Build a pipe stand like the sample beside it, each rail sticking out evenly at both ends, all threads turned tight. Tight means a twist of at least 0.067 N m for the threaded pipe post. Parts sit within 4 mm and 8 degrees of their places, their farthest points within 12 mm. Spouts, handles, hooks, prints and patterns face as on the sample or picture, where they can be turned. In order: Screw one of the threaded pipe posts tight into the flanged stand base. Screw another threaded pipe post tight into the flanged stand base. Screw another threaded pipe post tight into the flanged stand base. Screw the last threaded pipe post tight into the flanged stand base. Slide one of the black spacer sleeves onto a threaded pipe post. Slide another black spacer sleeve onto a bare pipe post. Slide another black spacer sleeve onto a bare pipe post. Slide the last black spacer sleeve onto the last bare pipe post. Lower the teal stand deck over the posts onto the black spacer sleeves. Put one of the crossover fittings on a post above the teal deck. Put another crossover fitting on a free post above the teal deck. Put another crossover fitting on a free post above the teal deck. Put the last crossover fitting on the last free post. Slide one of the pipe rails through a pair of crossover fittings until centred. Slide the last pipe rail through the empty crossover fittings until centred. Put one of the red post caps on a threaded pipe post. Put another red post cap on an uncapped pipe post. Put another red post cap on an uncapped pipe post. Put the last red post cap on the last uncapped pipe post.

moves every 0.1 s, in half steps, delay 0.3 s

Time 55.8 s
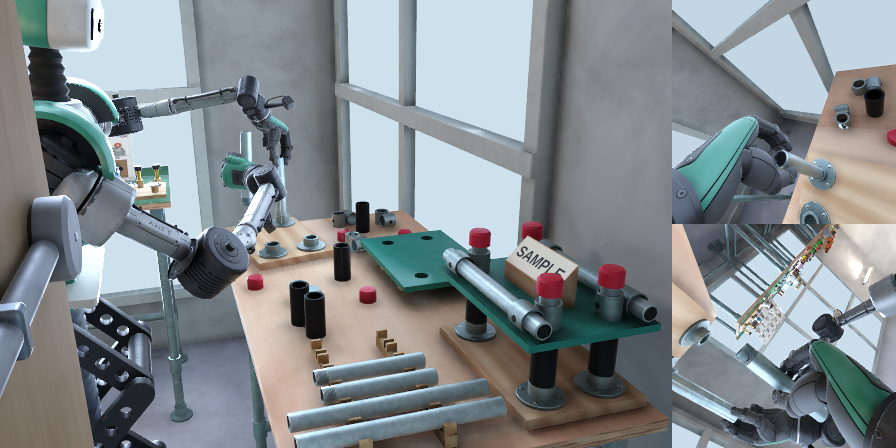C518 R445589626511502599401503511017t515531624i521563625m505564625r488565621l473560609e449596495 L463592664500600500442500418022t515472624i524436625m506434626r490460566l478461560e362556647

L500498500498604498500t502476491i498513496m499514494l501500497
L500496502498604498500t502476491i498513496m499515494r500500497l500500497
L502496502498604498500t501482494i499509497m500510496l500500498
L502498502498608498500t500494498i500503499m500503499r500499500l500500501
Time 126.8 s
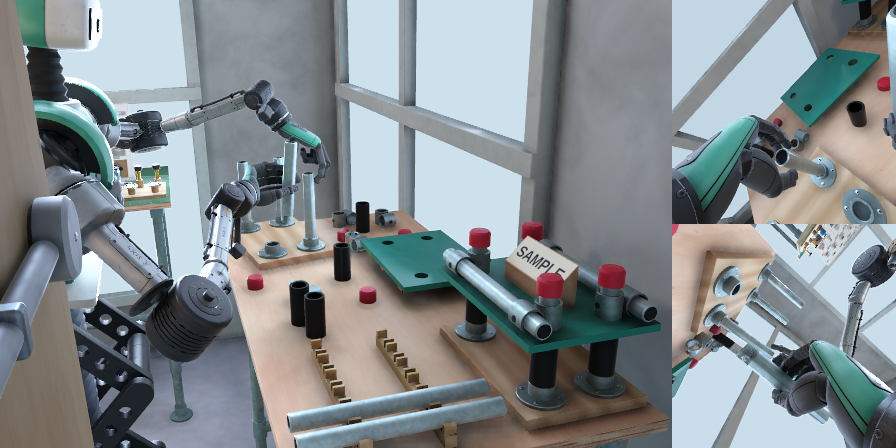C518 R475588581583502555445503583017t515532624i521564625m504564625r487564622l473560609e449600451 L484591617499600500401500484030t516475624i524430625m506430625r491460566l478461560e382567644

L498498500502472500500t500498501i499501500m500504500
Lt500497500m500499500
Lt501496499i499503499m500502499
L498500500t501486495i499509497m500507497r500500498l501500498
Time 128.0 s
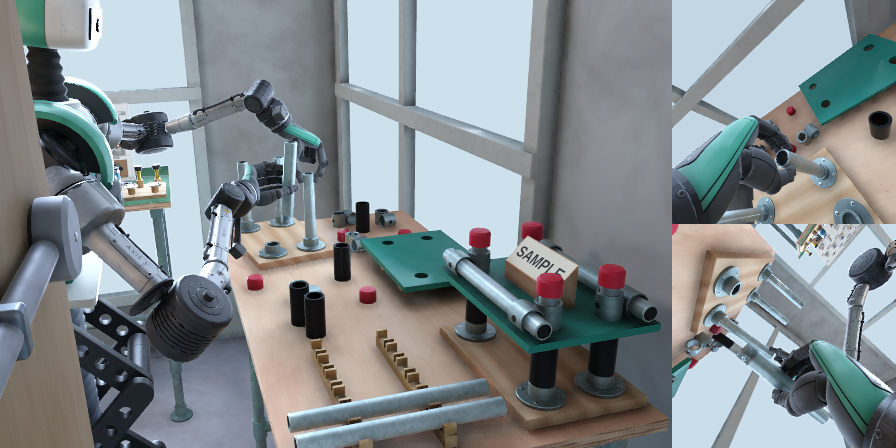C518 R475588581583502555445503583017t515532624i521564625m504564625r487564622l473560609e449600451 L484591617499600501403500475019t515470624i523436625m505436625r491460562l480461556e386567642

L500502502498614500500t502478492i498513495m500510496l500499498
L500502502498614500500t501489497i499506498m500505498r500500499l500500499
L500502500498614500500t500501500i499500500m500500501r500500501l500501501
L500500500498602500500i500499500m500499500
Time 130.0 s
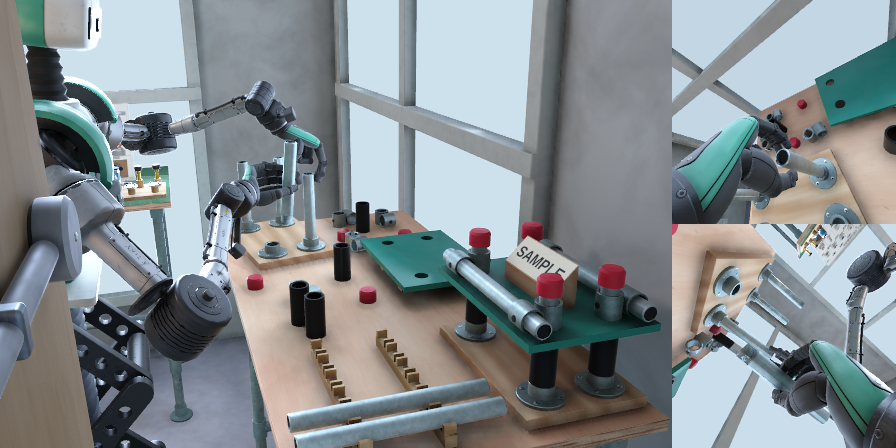C518 R475588581583502555445503583017t515532624i521564625m504564625r487564622l473560609e449600451 L484591618501600499429500430026t515474624i524433625m506433625r490460566l479461559e393569639

L493500503500610500500t500501500i500501500m499500500
Rt496524491i500486496m500491496r501496499 L496500501498616500500t500491498i499504499m500504499r500500499l500499499
L498500500498614500500t501481494i498511496m499509496r500500497l501500497
L500500500498614500500t503474491i498515495m500513495
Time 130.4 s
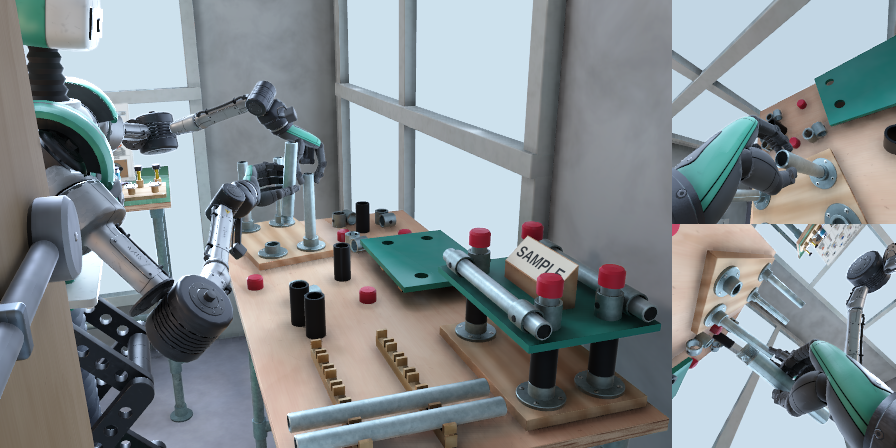C518 R475588581583502555445503583017t515532624i521564625m504564625r487564622l473560609e449600451 L484591617500600500411500455022t515472624i524436626m506435625r490460566l478461560e389568641

L500500500498614500500t503476491r500500497l501499497
L500498500498614500500t502488496i499507498m500506498r500500499l500499500
L500498500498614500500t500501500i499499500m500499500r500500502l500500501
L500498498498614500500t500502500i499498500m500498500r500500502
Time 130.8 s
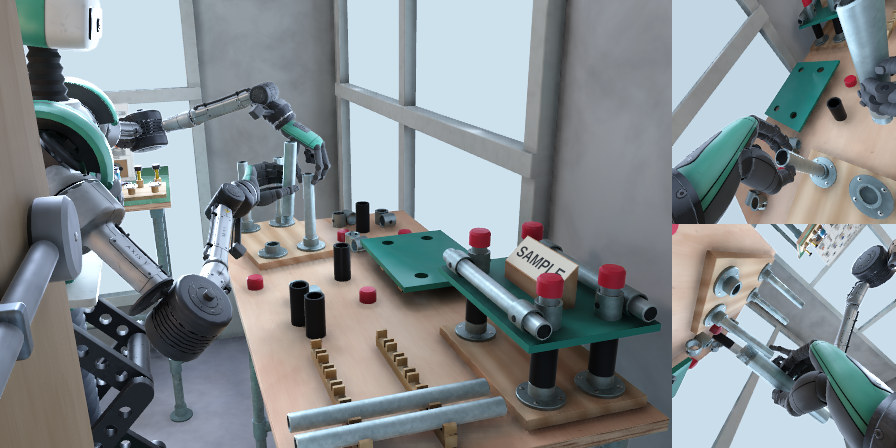C518 R475588581583502555445503583017t515531624i521564625m503564625r488564622l473560609e449600451 L484591618500600501406499535018t515469623i524436625m506436625r490460563l479461557e382566644

L500500498498614500500t500502500i500498500m500498500l500500502
L500498498500564500500t499502500i500498500m500497500l500500501
L498498498502476500500t499502500i500497500m500497500e476498515
L496500501502412500500t499502500i500497500m500497500
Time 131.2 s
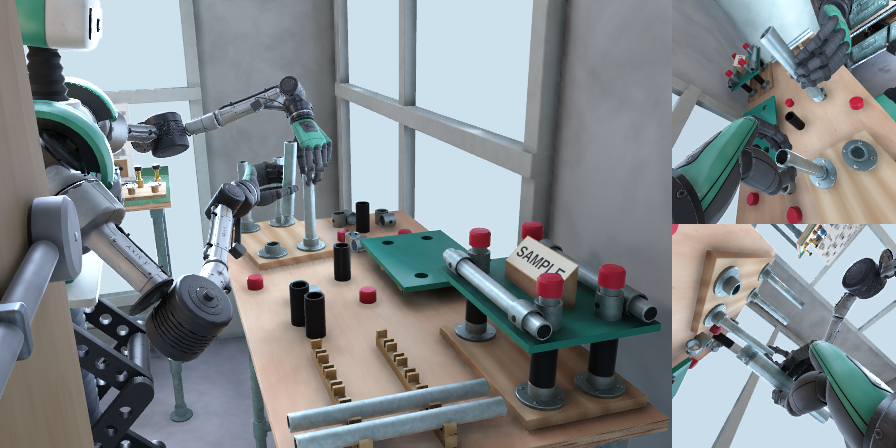C518 R475588581583502555445503583017t515531624i521564625m503564625r488564622l473560609e449600452 L484591618500600499473501596023t515472624i524434625m506434625r490460564l479461558e402567635

L494498501500390498500t500502500
L496496499500386498500i500498500m500499500r500500501
L498498498500386498500
L501500496500386498500t500501500r500500501l501500501
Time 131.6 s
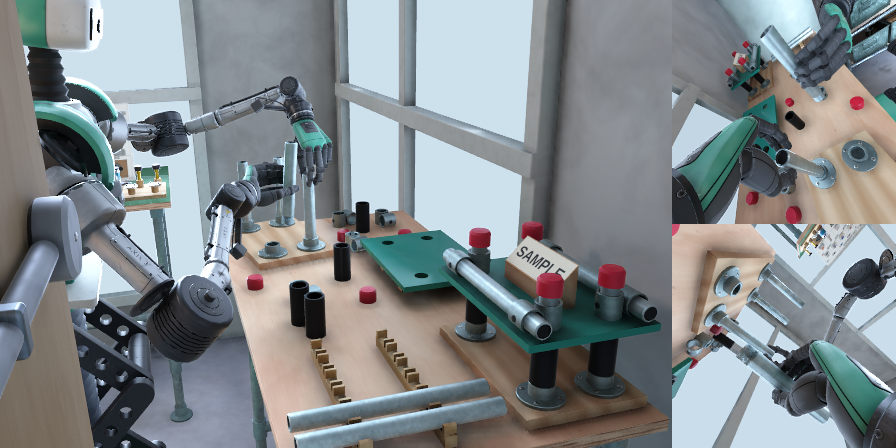C518 R475588581583502555445503583017t515531624i521564625m503564625r488564622l473560609e450600452 L484592618499600500444500583028t515474624i524431625m506431625r490460564l478461559e396567638

L501498496500386500500r500500501
L501498496500386500500t500501501
L500498498500386498500e540502488
L502498498502388498500t500496500i500505500m500504500
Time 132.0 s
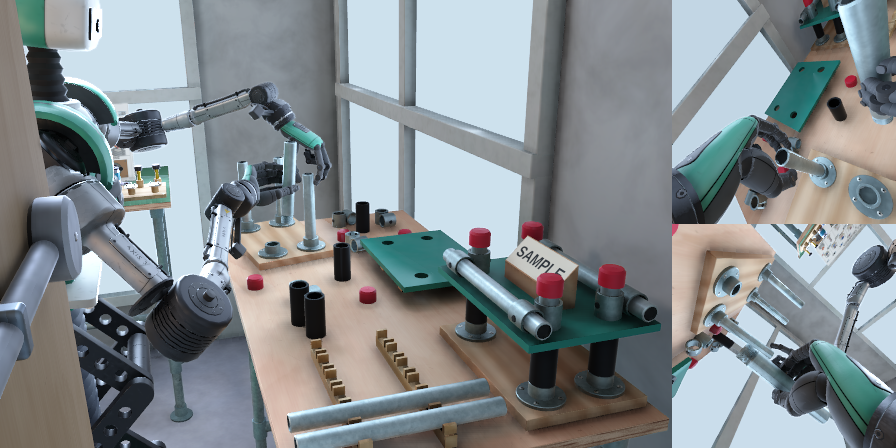C518 R475588581583502555445503583017t515531624i521564625m503564625r488564622l473560609e449600451 L484592618500600500401500514031t515475624i524429625m506430625r490460565l479461559e382566644

L502498498502388500500t500495500
Lt500495500i500505500m500504500
L498498498502522502500t500496500i500505500m500504500
L496500501500588502500t501495498i499503499m500503499r500500499
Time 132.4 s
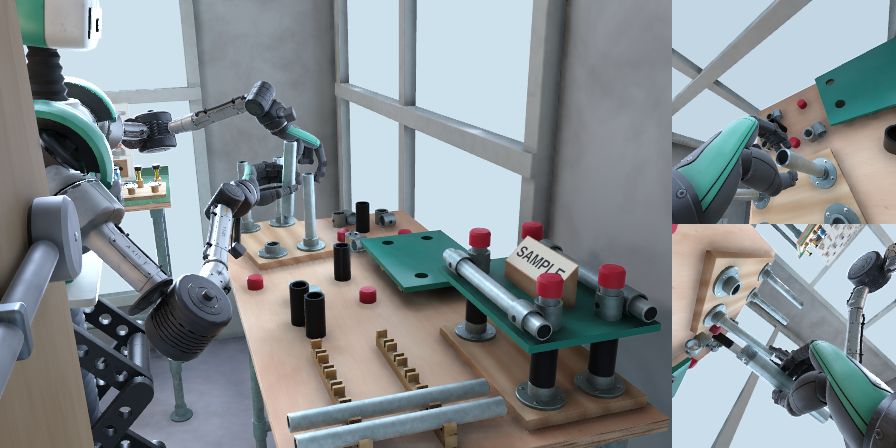C518 R475588581583502555445503583017t515531624i521564625m503564625r488564622l473560609e449600451 L484592618501600499429500430026t515474624i524433625m506433625r490460566l479461560e393568640

L493500503500610500500t502484495i499507498m500507497r500500497l500500498e427480530
L496498501498614500500t502475491i498511496m500511495
L500498500498616500500t500476491i498514495m500511495r500500497l501500497
L500498500498616498500t499476491i498516495m500512495r500500497
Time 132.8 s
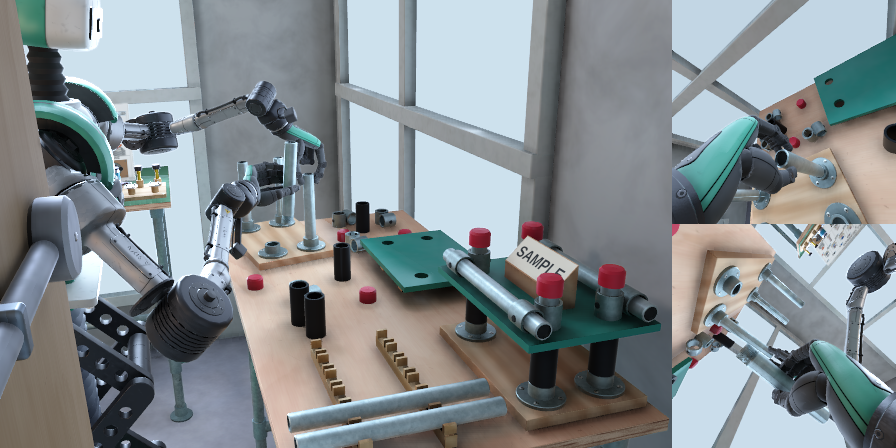C518 R475588581583502555445503583017t515531624i521564625m503564625r488564622l473560609e449600451 L484592617499600500411499455021t516471624i524435625m506435625r490460566l479461559e389567641

L500498498498614498500t495477491l501499498
L498498498500466500500t491477491m500510496r500500497l500500498
Lt488478491l500500498
Li498513495r500500497l500500498
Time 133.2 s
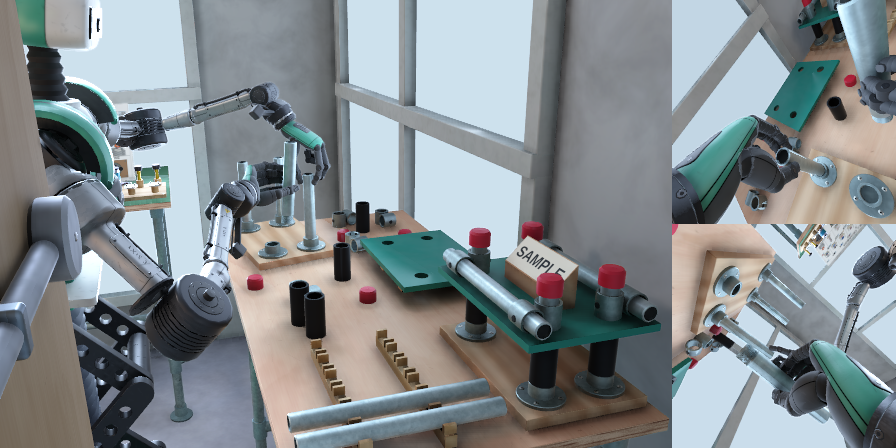C518 R475588581583502555445503583017t515531624i521564625m503564625r488564622l473560609e449600451 L484592618500600501406500535017t524468623i524435625m506437624r490460562l479461556e382565644

hold
Li498511496m500514495r500499498l500499498
L501498504500506500500t495480492i498510497m500512495r500499498l500499498
L499498504500516500500t494480493i498509497m500512496
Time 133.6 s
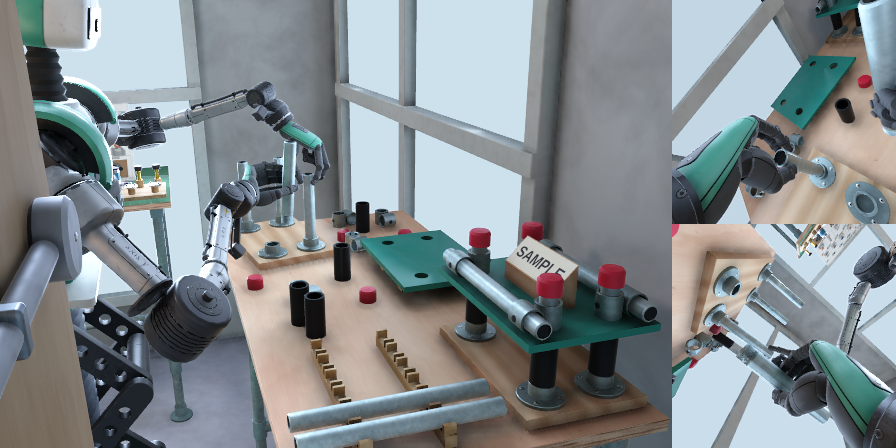C518 R475588580583502555445503583017t515531624i521564625m503564625r488564622l473560609e449600451 L484592617499600500401499511017t517468624i524437625m506435625r490460559l479460554e381565644

L499498504500522500500t494481493m500511496r500499499l500499499
Lt493481493i498509497l500499499
Lt492482493m500510496r499498499
hold
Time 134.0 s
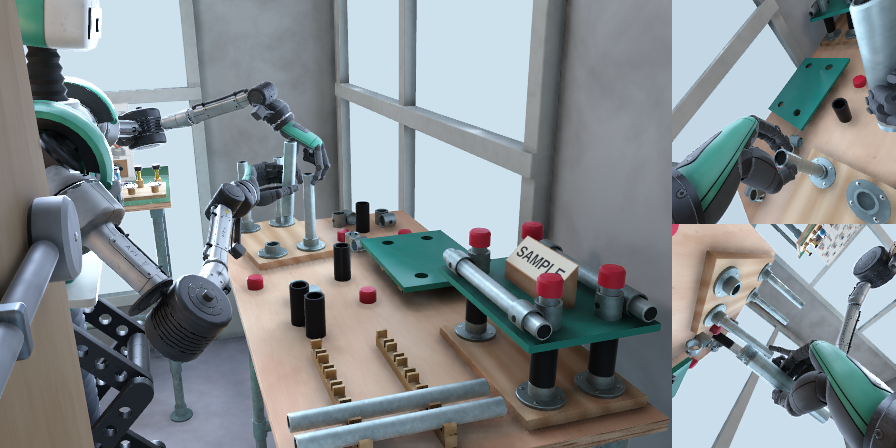C518 R475588581583502555445503583017t515531624i521564625m503564625r488564622l473560609e449600451 L484592617499600500402499518017t518469624i524437625m506435625r490459557l478459552e381565644

Lt492481493
R490498501 Lt495488496i499506498m501506498
R464498499 L501498506500500500500t499498500i500501500m500501500r500501500
R450498509502500500500t497524491r500497499l501499499 L501498506500496498500t500501500i500499500m500499500
R466498538504500499500 L501498506500494498500t499501500i500498500m500498500
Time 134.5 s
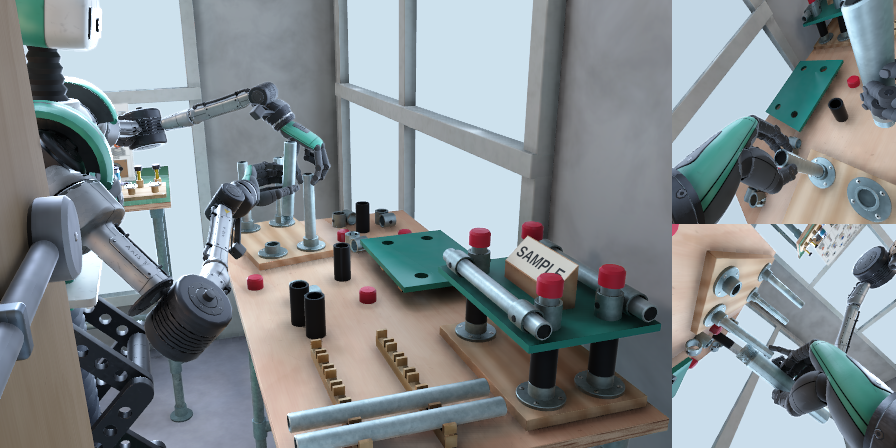C518 R475588581583502555445503583017t515531624i521564625m503564625r488564622l473560609e449600451 L484592617499600500402499521017t518469624i524437625m505436624r490457556l478458551e382565644

R491500563505500497500 L501486506500494498500t499501500i500498500m500497500
R510500570505500497500 L503452505t499502500i500498500m500497500
R518500555 L501420496500502500500t499508500i499493500m500493500r500500502l500501502
R512496528 L493406481500510500500t497512500i499490500m500492501r500501506l500501503
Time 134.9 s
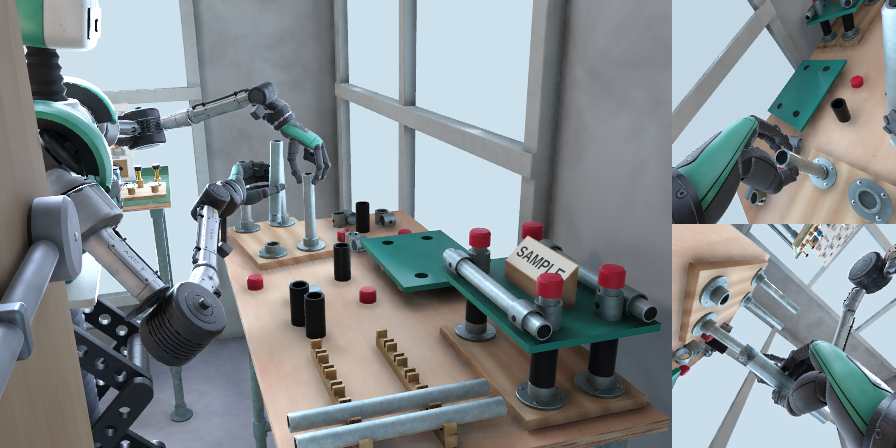C518 R468588585583501555445501583017t515531624i521564625m503564625r488564621l473560609e446604455 L484591618500600500402500519022t519471624i525434625m505434625r490458556l478458551e381565644

L487406466500518500500t498509500m501493500r500501505l501502506
L479410452500526500500t498505500i500496500l501501504
L476418446498532502500r500500502l500500503
Rl499499500 L471428447500534502500r500500502l500500502
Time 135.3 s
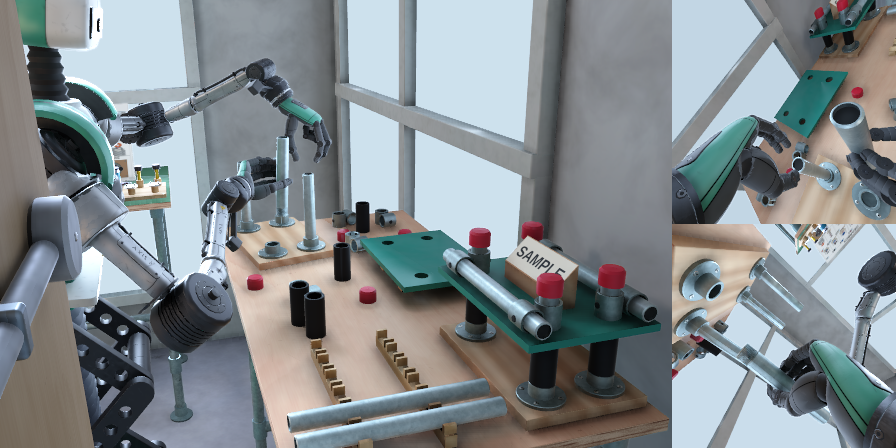C518 R471588595583499555445501583017t515531624i521564625m503564625r488564621l473560609e446605467 L483573615500600500403500524042t516482624i524425625m506425625r490459561l478460554e386561644

L469436449500536500500r500500502
L467448449500536500500r500500502
L469462451500532500500r500500502l501500501
L472482459500528500500r500500502
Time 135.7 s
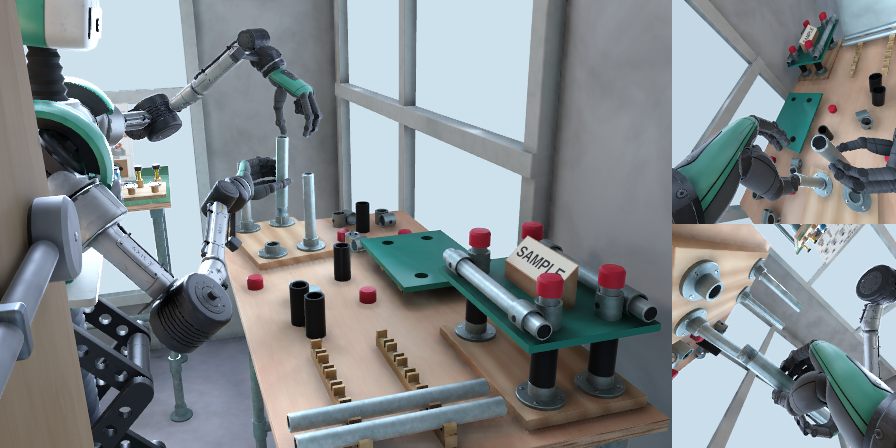C518 R470588595583499555445501583017t515531624i521564625m503564625r488564621l473560609e446605466 L478559605500600500410500544044t515483624i524424625m506424625r490459563l478460557e391558642

L478498473500520500500r500500502
L490504486500510500500l500501501
hold
L500500500
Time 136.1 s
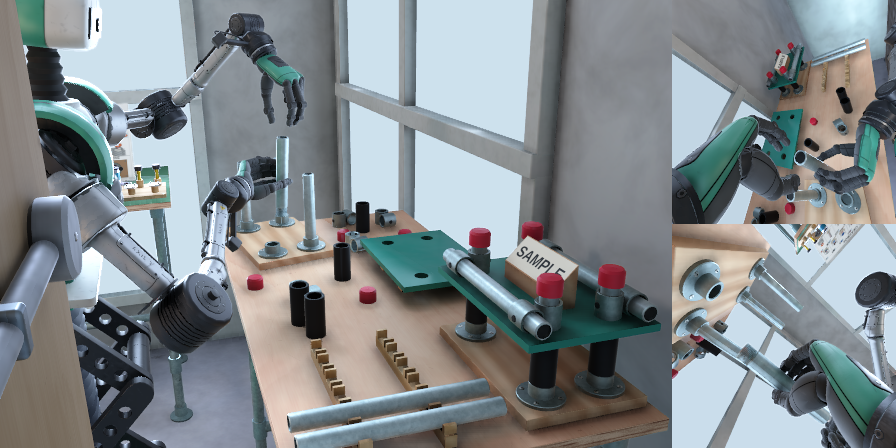C518 R470588595583499555445501583017t515531624i521564625m503564625r488564621l472560609e446605466 L471553596500600501422500563044t515483624i524424625m506424625r490460565l479460559e395556641

hold
L498498500
Le493496503
L498500500
hold
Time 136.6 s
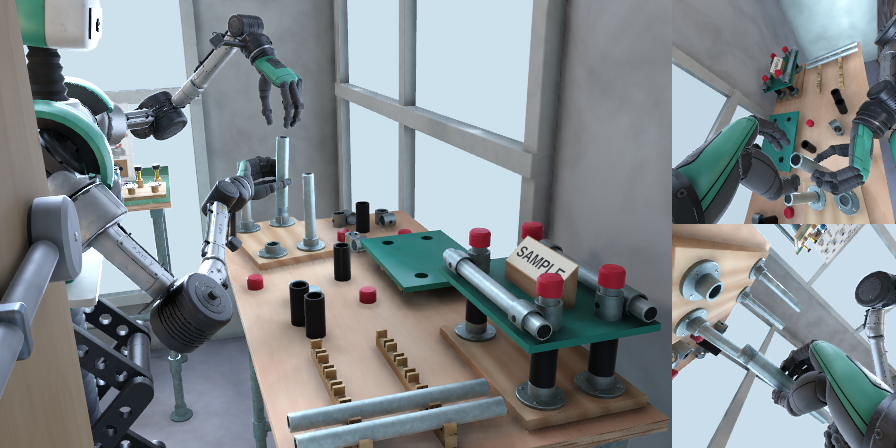C518 R471588595583499555445501583017t515531624i521564625m503564625r488564621l472560609e446605466 L471553595500600501424500565044t515483624i524424625m506424625r490460566l478461560e395557641

hold
L500500498
hold
R498498500500500498500
R500500500499500494500
R500502502498500488500
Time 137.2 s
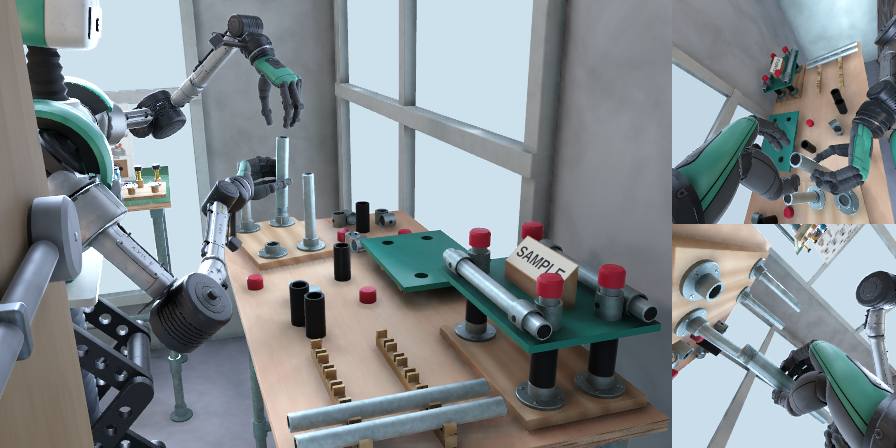C518 R471588595583499555445501583017t515531624i521564625m503564625r488564621l472560609e446605466 L471553595500600500424500565044t515483624i524424625m506424625r490460566l478461560e394556641

R500502500498500488500 L498508500
L498522500
L498536500
L498546500
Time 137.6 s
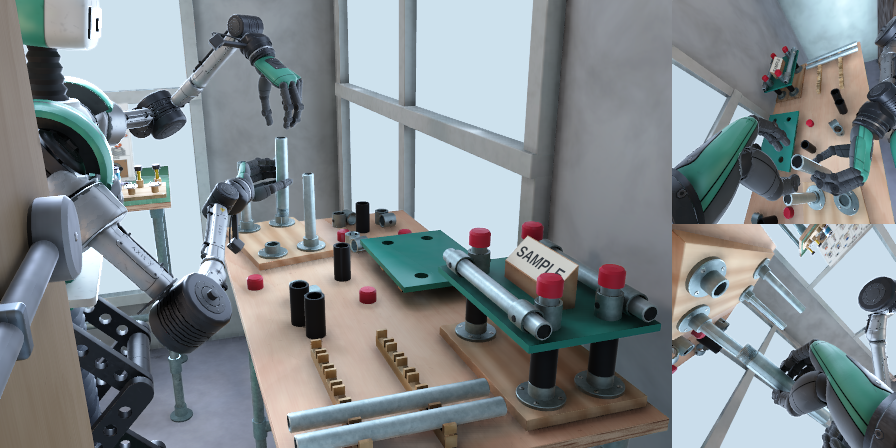C518 R471588595583494555445506583017t515531624i521564625m503564625r488564621l472560609e446605466 L471554595500600500424500565044t515483624i524424625m506424625r490460566l478461560e394556641

R500496500 L498544500
L498534500
L500520500
L500508498
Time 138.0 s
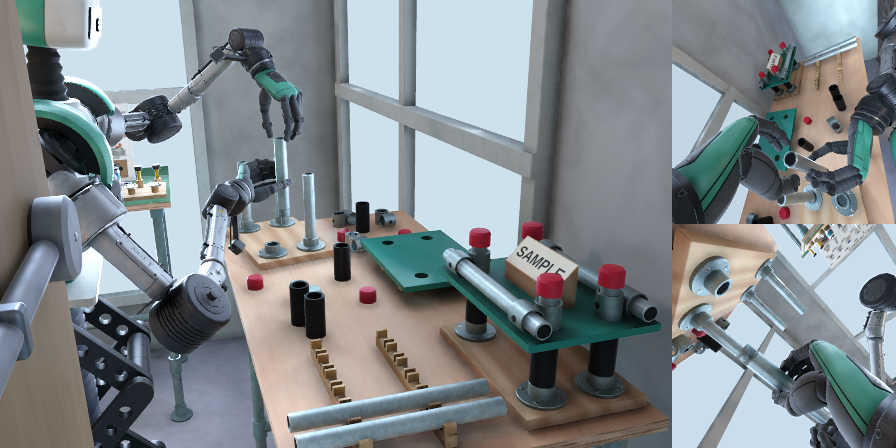C518 R471588595583493555445506583017t515531624i521564625m503564625r488564621l472560609e446605466 L471562595500600501424500565044t515483624i524424625m506424625r490460566l478461560e391559642

hold
hold
Lt500498500i500502500m500501500
Lt500495500i500505500m500504500
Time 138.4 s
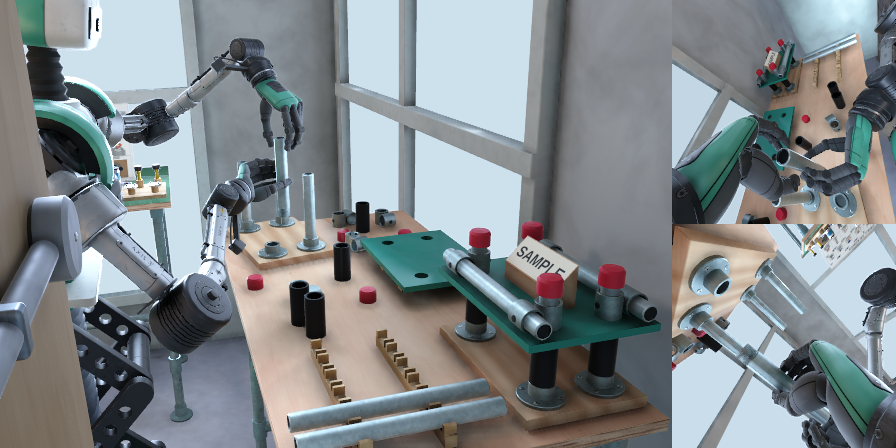C518 R471588595583493555445506583017t515531624i521564625m503564625r488564621l472560609e446605466 L471566595500600500424500565044t515483624i524424625m506424625r490460566l478461560e389561643

Li500505500
L498500500t500496500i500505500m500504500
Lt500496500i500505500m500504500
Ri500485495r500498500l501499500 Li500505500m500504500
Lt499496500i500505500m500504500
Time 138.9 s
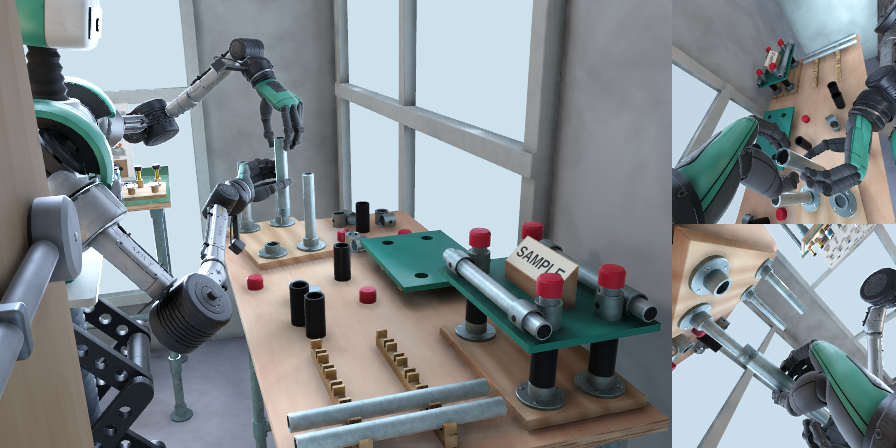C518 R471588595583493555445506583017t515531624i521564625m503564625r488564621l472560609e446605466 L471566595500600500424500565036t516479624i524428625m506427625r490460566l478461560e389561643

Lt499496500i500505500m500504500
Lt500496500i500505500m500504500
Lt500496500i500506500m500504501
Lt500501500i500500499m500504501
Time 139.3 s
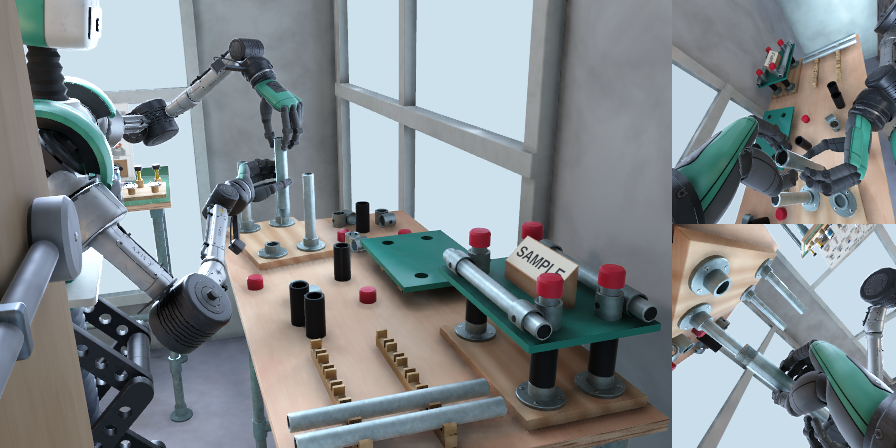C518 R471588595583493555445506583017t515531624i522563625m503564625r488565622l473560609e446605466 L471566595500600500424500565026t515474624i524435626m506433625r490460566l478461560e389561643

Lm500505500
Lm500503500
Lt501489498i499507499m500504498r500500499
Rt498524491i498486495r500496499 Lt502481495i498511498m499507496r500500497l501500497
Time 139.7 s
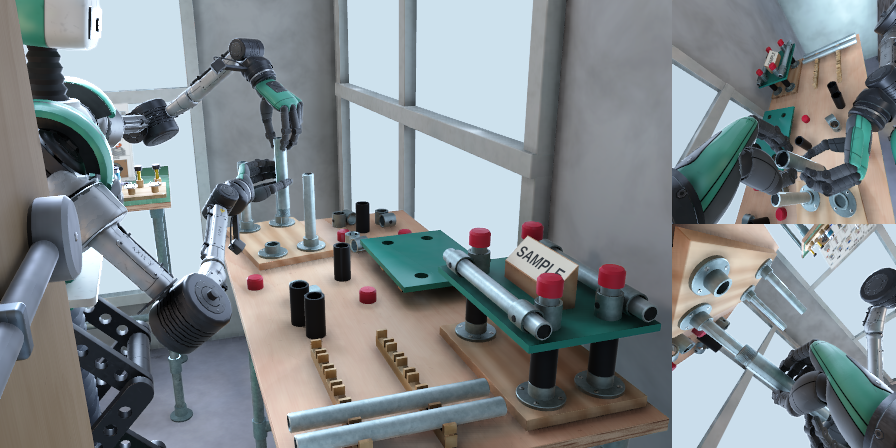C518 R471588595583493555445506583017t515531624i522563625m503564625r488565622l473560609e446605466 L471566595500600500424500565023t515474625i524436626m506436626r490460566l478461560e389561643

Lt501484496i499509498
Lt501483495i498510497m500508496r500500497
Lt502480494i498512496m500509496r500500497l501499497
hold
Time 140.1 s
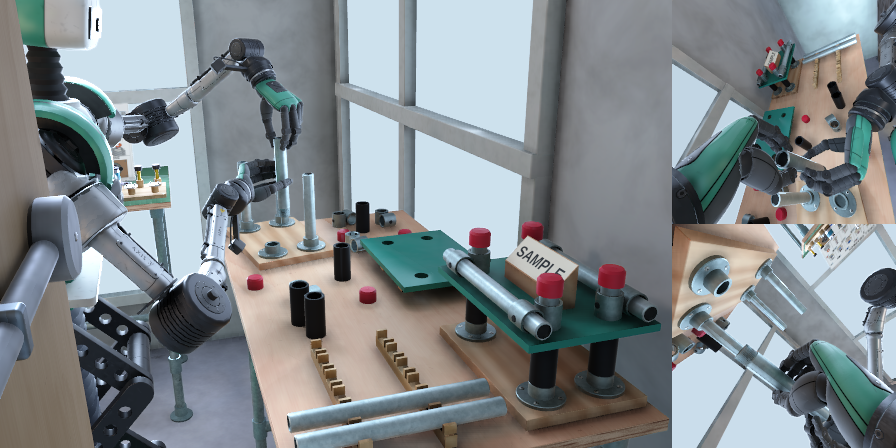C518 R471588595583493555445506583017t515531624i522563625m503564625r488565622l473560609e446605466 L471566595500600500424500565019t515472624i524437625m506438625r490460564l479461558e389561643

Lr500500497
Lr500500497l500500498
Rt498520493i500488496m501492496r500497499l500499500
Rt499509498i500495499m500497499r500499500 Lr500499497l500500498
Rt500499500i500501500m500501500r500501500l500501500
Rt500499500
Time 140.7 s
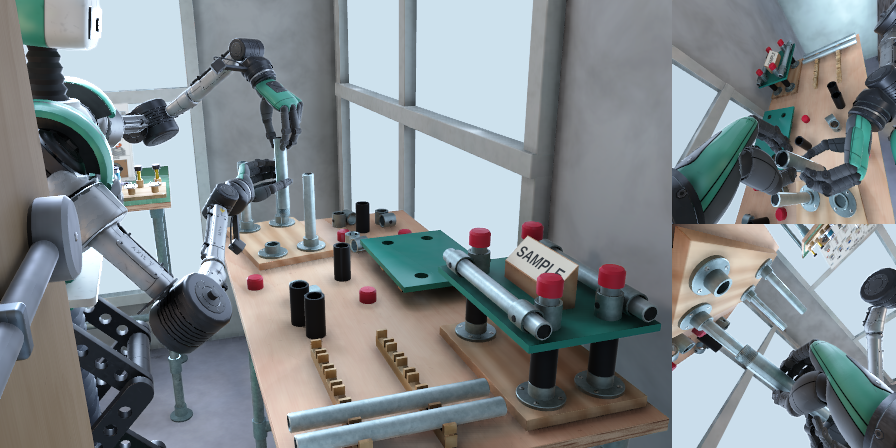C518 R471588595583493555445506583017t515531624i521563625m503564625r488565622l473560609e446605466 L471566595500600500424500565019t515472624i524438625m506438625r490460559l479460554e389561643

Rt500499500i500502500m500502500r500502500l500502500 Lr500499499l500499499
R498500500t500498500i500502500m500502500r500503500l500503500 L500498500
Rt500495500i500504500m500504500r500505500l500504500
Rt500490500i500509500m500509500r500509500l499514500 Lm500508497r499499499l500499499
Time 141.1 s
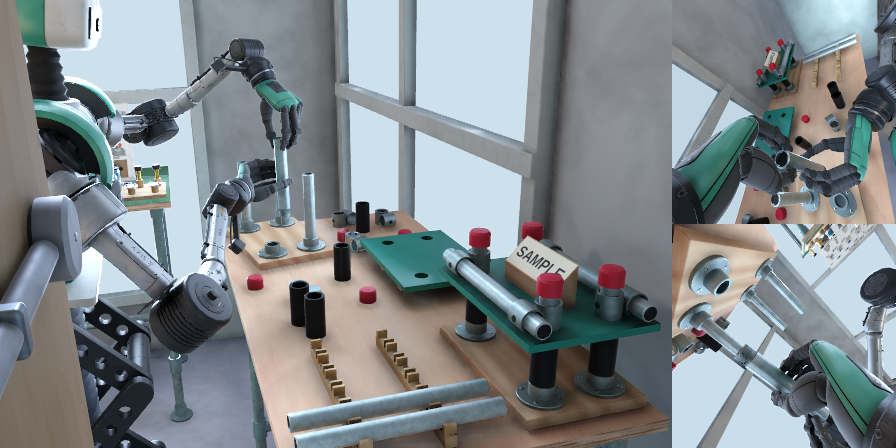C518 R471588595583493555445506583021t515529625i521565625m503565626r487566622l473561609e446605466 L471566595500600500424500565019t515472624i524438625m506438625r490459557l479460552e389561643

Rt500490500i500510500m500509500r500508500l499515500
Ri500507500
hold
hold
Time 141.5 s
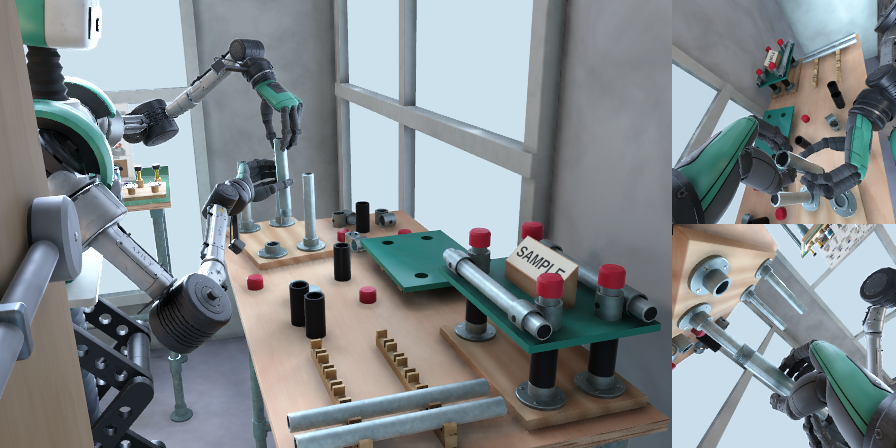C518 R471588595583493555445506583038t515521625i521574626m503574626r487575622l473574609e446605466 L471566595500600500424500565019t515472624i524438625m506438625r490458556l478459551e389561643

hold
hold
hold
hold
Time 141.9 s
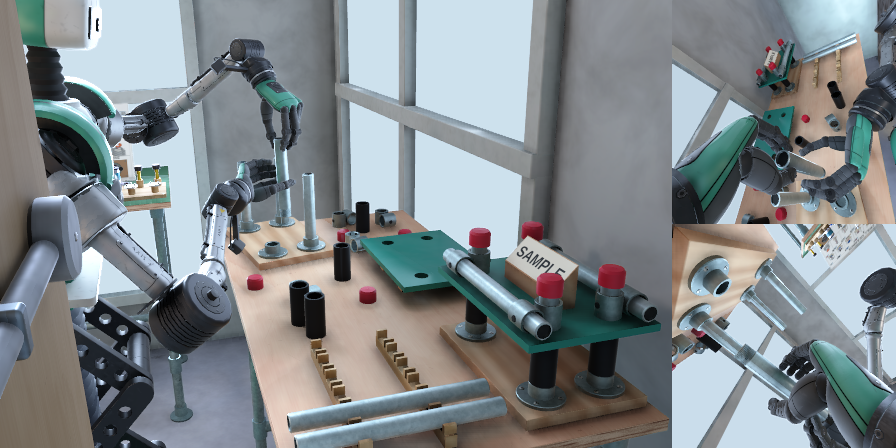C518 R471588595583493555445506583043t515518625i521577626m503576626r487577622l472578609e446605466 L471566595500600500424500565019t515472624i524438625m507438625r490458556l478458551e389561643

hold
hold
R496498497
R480500485
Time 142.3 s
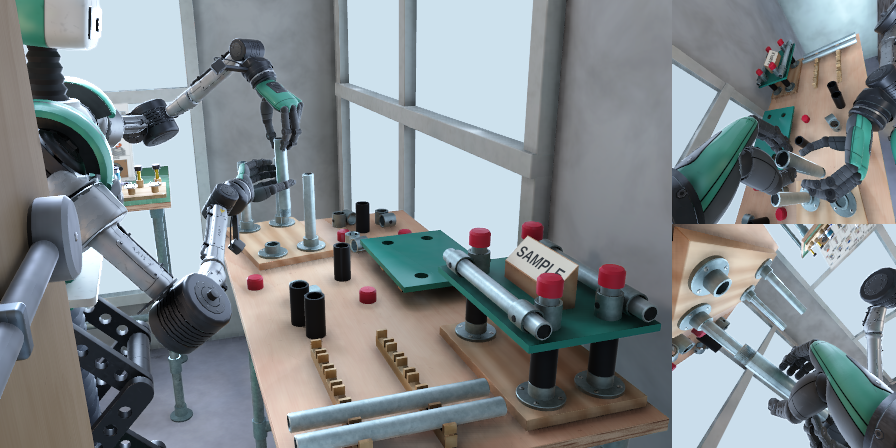C518 R471588595583493555445506583044t515518625i521577626m503576626r487577622l472578609e446605466 L471566595500600500424500565019t515472624i524438625m507438625r490458556l478458551e389561643

R458502470
R443504461 L491502509500494500500
R441504461 L481510521500488500500
R459502474 L470520536500480500500
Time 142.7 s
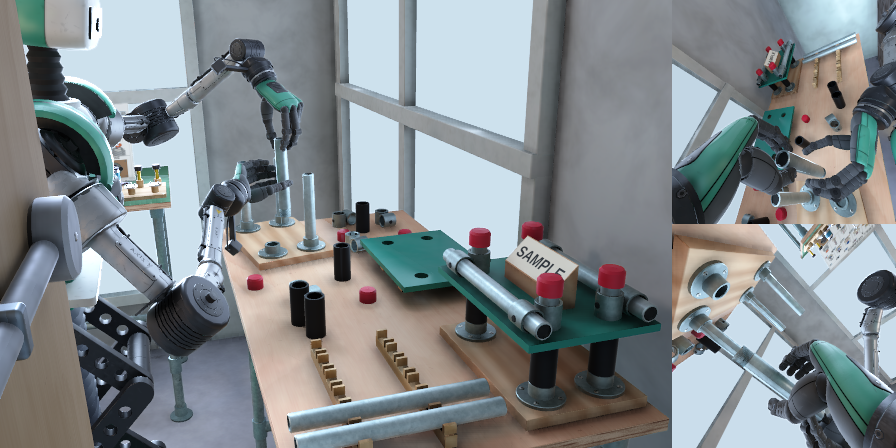C518 R468588593583494555445506583044t515518625i521577626m503576626r487577622l472578609e445606465 L471566595500600500424500565019t515472624i524438625m507438625r490458556l478458551e389561643

L465526545500476500500
R498500500 L467526546500476500500
L474520537500480500500
L485508520
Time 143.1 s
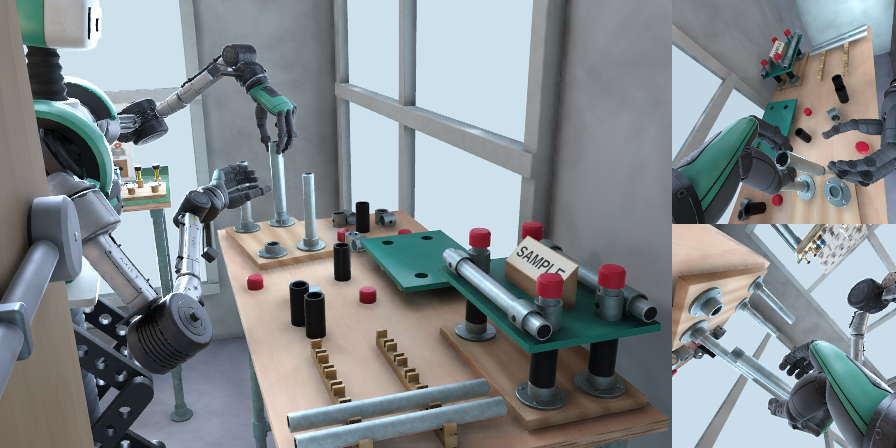C518 R458589587583493556445506583044t515518625i521577626m503576626r487577622l472578609e440609459 L466569601500600500417500556019t515472624i524438625m507438625r490458556l478458551e382561645

L493500505500496500500
hold
hold
hold
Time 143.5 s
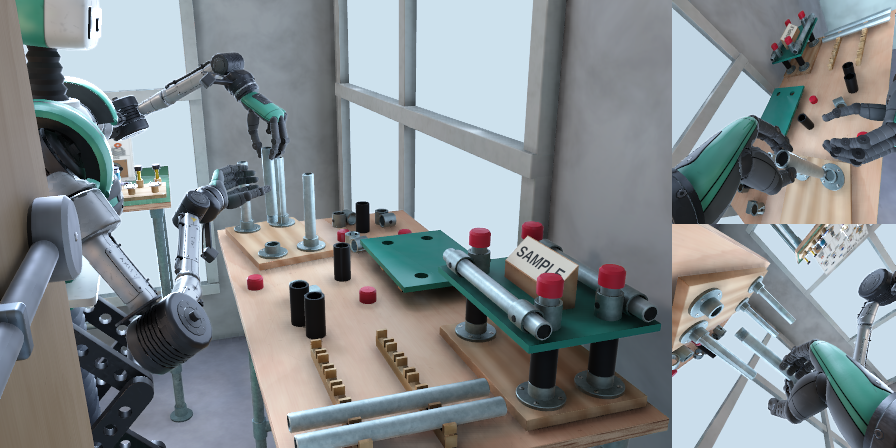C518 R458589587583493555445506583044t515518625i521577626m503576626r487577622l472578609e440610459 L462573607500600500411500546019t515472624i524438625m507438625r490458556l478458551e369558647

hold
hold
R498500500 L500496500
hold
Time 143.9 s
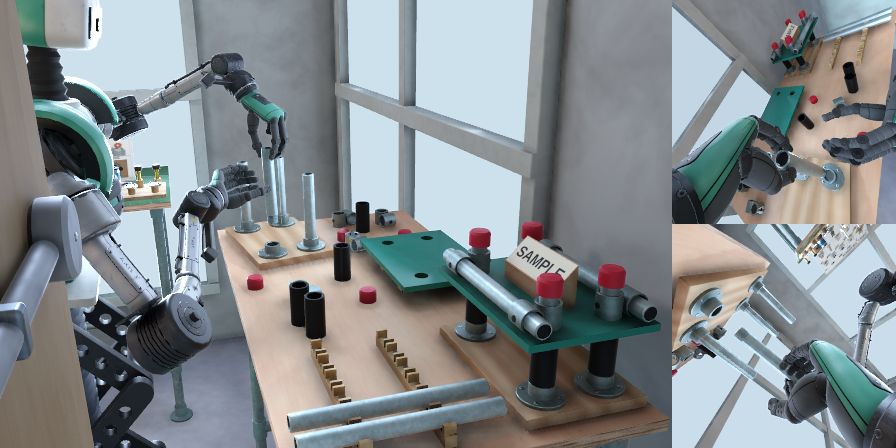C518 R458589587583493555445506583044t515518625i521577626m503576626r487577622l472578609e440610459 L462574607500600500411500546019t515472624i524438625m507438625r490458556l478458551e369558647

hold
hold
L500506498500500502500
L500516498
